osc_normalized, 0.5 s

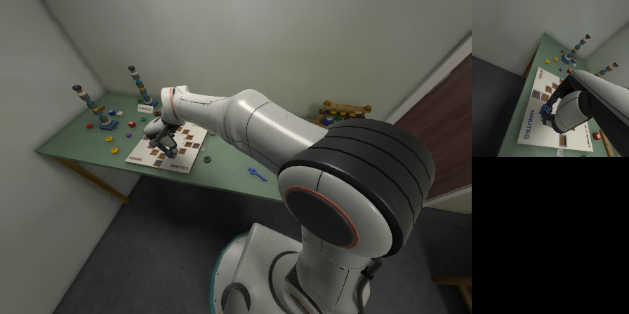R 265 608 884, 0 -2 -100, 4 100 -2, 9, tips 21 44 176, 22 86 178, 9 64 89, -14 61 80, -31 60 72. Base. Head 24 54. Camera 7 188 1404, 54 24 -81, 41 -91 0

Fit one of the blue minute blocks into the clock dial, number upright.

[-0.173, 0.366, -0.185, -0.001, 0.005, 0.346, 1.00, 0.000, 0.000, 0.000, 0.000, 0.000, 0.000, 0.000, 0.000, 0.000, 0.000, 0.000, 0.000, 0.000, 0.000, 0.000, 0.000, 0.000, 0.000, 0.000, 0.000]
